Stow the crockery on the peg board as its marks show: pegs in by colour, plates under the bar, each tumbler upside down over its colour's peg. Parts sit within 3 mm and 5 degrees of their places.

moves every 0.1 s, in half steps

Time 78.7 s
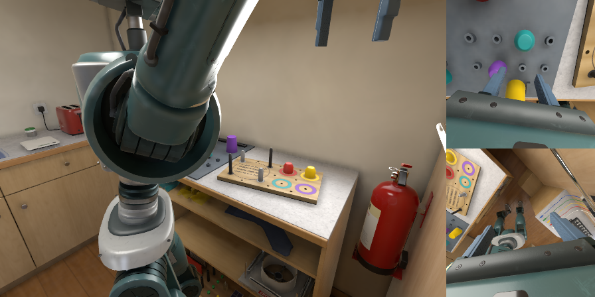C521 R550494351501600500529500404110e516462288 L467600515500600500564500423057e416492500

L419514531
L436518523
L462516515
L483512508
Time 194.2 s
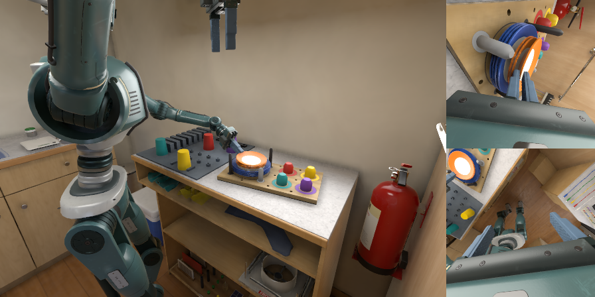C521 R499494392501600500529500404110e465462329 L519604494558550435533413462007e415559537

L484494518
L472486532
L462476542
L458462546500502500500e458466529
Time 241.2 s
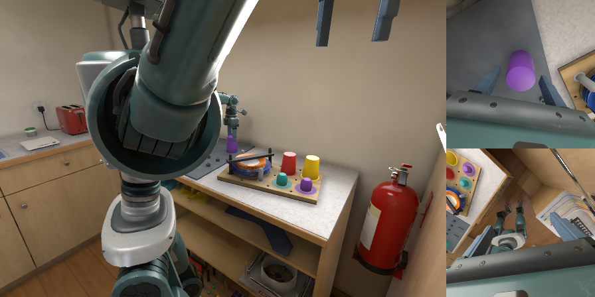C521 R550494352501600500528500404110e516462289 L510606549500600500527500404076e447532512

L500536500
L500522500
L500512500
hold
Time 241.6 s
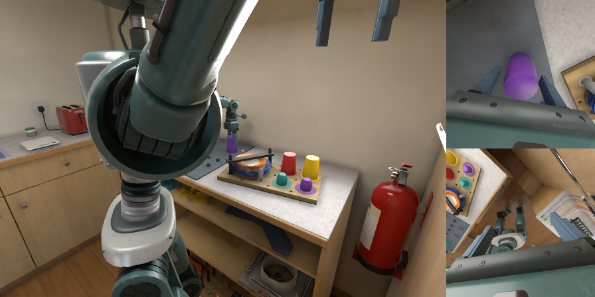C521 R550494352501600500528500404110e516462289 L509610549500600500528500404076e449533511

hold
hold
L500498500500500500496
hold
L500500500500500500496
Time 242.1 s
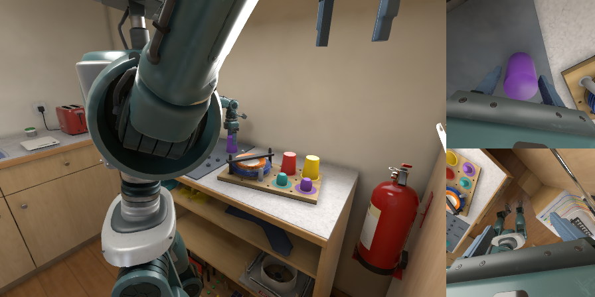C521 R550494352501600500528500404110e516462289 L509610549500600500528500404072e449533511

hold
L500500500500500500496
hold
L500500500500500500496
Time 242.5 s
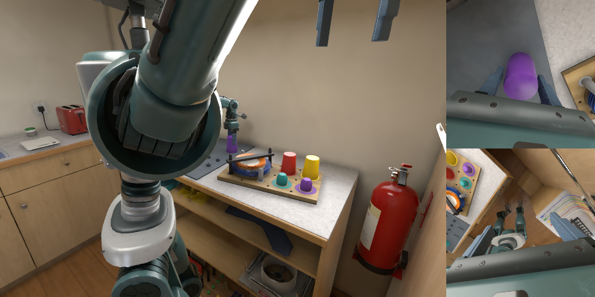C521 R550494352501600500528500404110e516462289 L509610549500600500528500404064e449533511

hold
L500500500500500500496
hold
L500500500500500500496
hold
L500494500500500500496
L500484500
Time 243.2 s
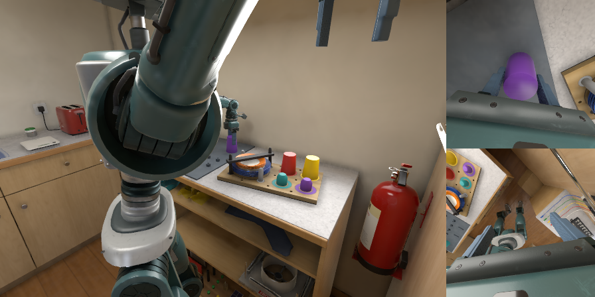C521 R550494352501600500528500404110e516462289 L509610549500600500527500404058e449533511

L500468500
L500448500
L500430500
L501418499
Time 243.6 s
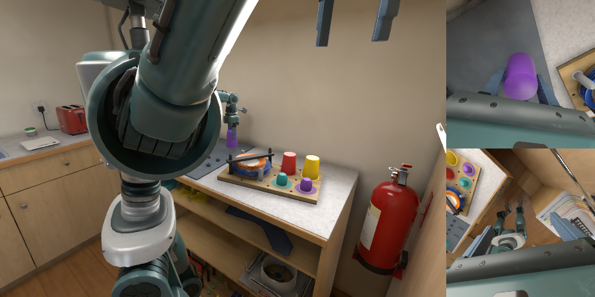C521 R550494352501600500528500404110e516462289 L509602549500600500528500404058e446530512

L504418490
L513430476
L528446457
L541466436
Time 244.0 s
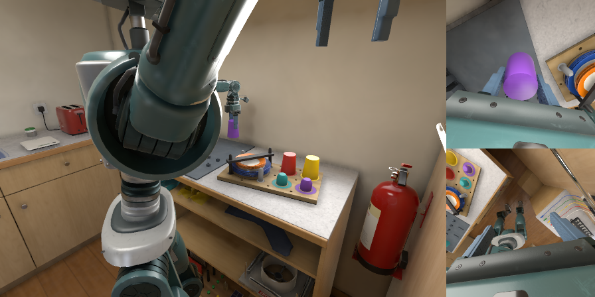C521 R550493352501600500528500404110e516462289 L513585544500600500528500404058e445527512

L553480419
L558488411
L561490405e540506498
L561492405499500501500e545508495
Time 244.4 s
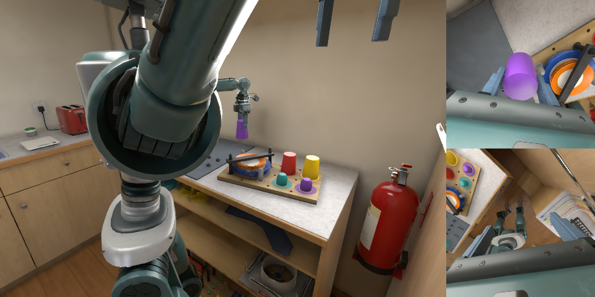C521 R550494352501600500528500404110e516462289 L523582529500600501528500404058e451528512

L561492405e554512493
L560492406e557514490
L560490406500498500500e562508487
L560490406
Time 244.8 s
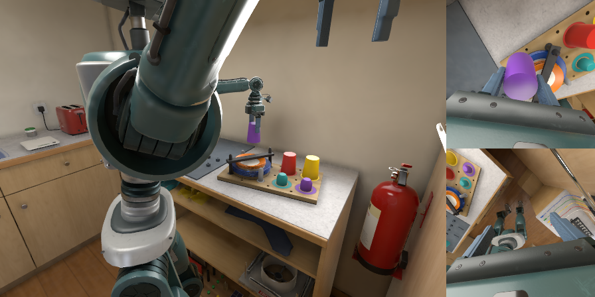C521 R550494352501600500528500404110e516462289 L537580506499600500528500404058e463530510

L561490405
L561492405
L561492405
L561492405
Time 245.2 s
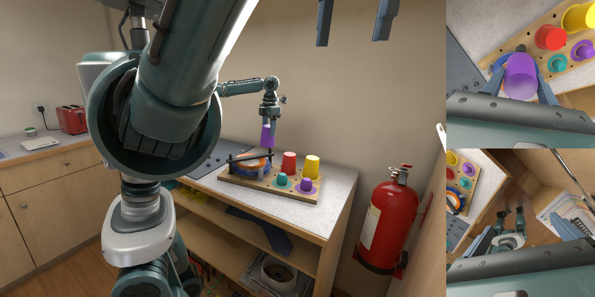C521 R550493352501600500528500404110e516462289 L550578486499600500529500404058e479533504

L560492406
L560490406
L560490406e573494446
L560492406e575490439
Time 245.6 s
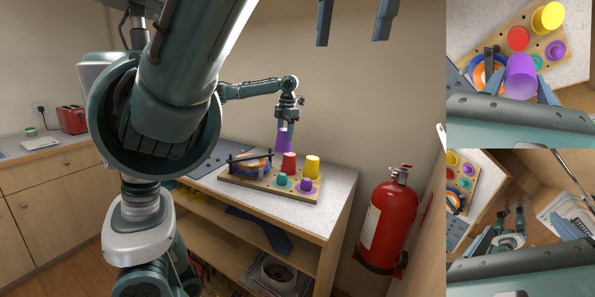C521 R550493352501600500528500404110e516462289 L563576466499600500529500404058e495533493

L560492406
L558494408
L551502418
L542518434499498499500
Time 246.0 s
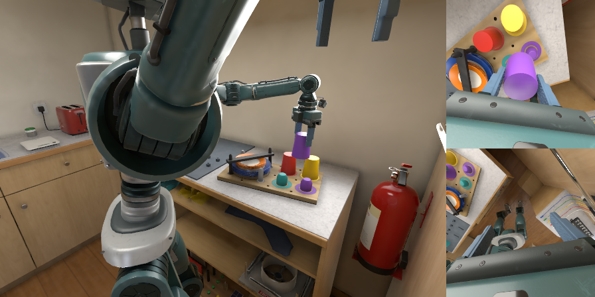C521 R550494351501600500528500404110e516462289 L575575447499600500529500404058e509532479

L529536455
L516556476
L506566492
L501564499
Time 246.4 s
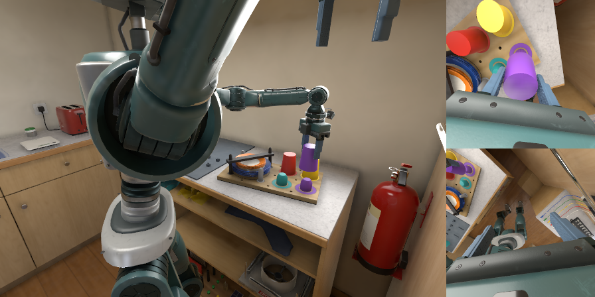C521 R550494351501600500528500404110e516462289 L579584440500600500530500404058e512536472

L500550500
L500534500
L500520500
hold
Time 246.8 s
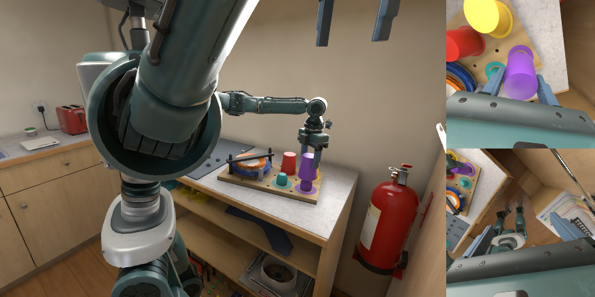C521 R550494352501600500528500404110e516462289 L579594440500600500529500404058e511540471

hold
hold
L500504500
L501512499e503498497
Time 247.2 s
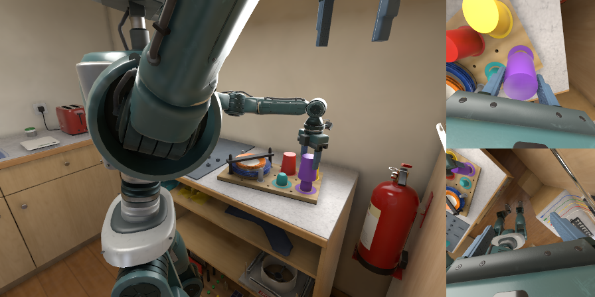C521 R550494352501600500528500404110e516462289 L579595440500600500529500404058e511540471

L503526500501500501500
L503534500
L500542500
L500542500
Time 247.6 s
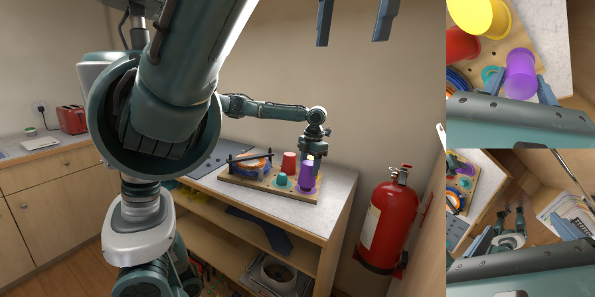C521 R550494352501600500528500404110e516462289 L580603440499600500530500404058e511542469

L500534500
L500524500
L500514500
L500508500
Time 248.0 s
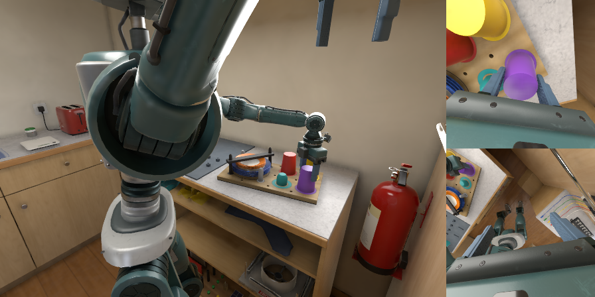C521 R550494352501600500528500404110e516462289 L580607440499600500529500404058e511545468

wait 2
L500500500
hold
L500500500500500500517
hold
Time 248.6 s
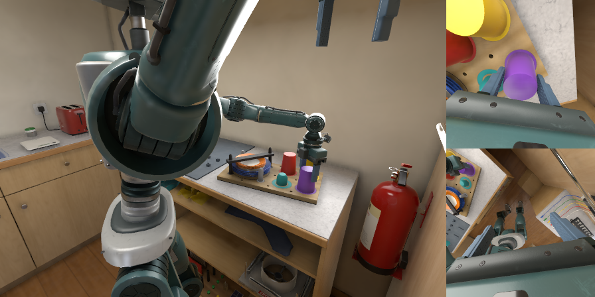C521 R550494352501600500528500404110e516462289 L580607440499600500529500404060e511545468

hold
hold
L500498500
L500490500
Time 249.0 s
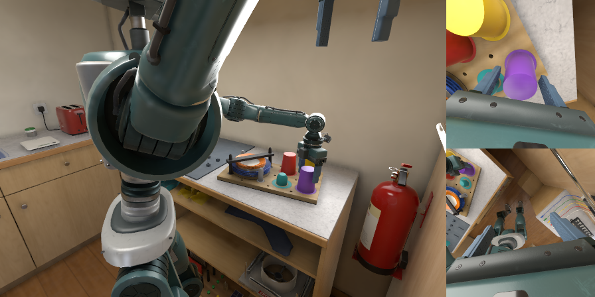C521 R550494352501600500528500404110e516462289 L580607440499600500529500404075e511545468

L500476500
L500456500
L499438501
L493428504
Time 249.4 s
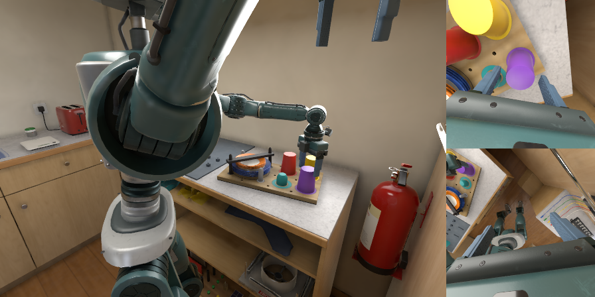C521 R550494352501600500528500404110e516462289 L580599440500600500529500404075e511542470

L483428511500498500500e492466532
L463444522500496500500
L443464536500494500500
L421486548500492500500
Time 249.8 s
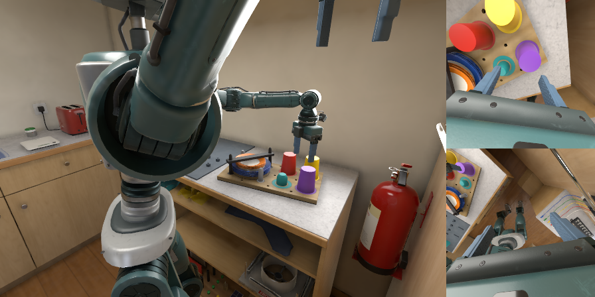C521 R550494351501600500528500404110e516462289 L572587445500600500532500405075e506537480

L410498556500492500500
L404504559499492501500
L401506559499492501500
L401506559499490501500
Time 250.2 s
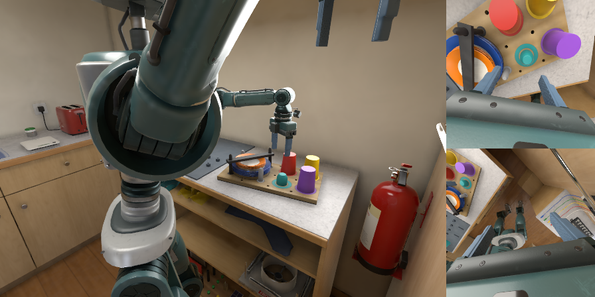C521 R550494352501600500528500404110e516462289 L555587455500600500537500407075e489539496

L403506560501490501500
L403506560501490501500
L401506559499492501500
L401506559499490501500e387468539
